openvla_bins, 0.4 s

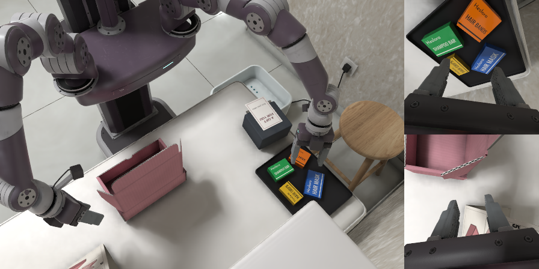R -281 201 881, 39 38 84, 78 34 -52, 44. L 318 76 1063, -3 76 65, 100 8 -5, 71. Base. Camera 1754, 2 -48 -88

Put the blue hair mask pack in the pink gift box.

128 128 128 128 128 128 121 155 166 130 110 149 155 192 128 128 128
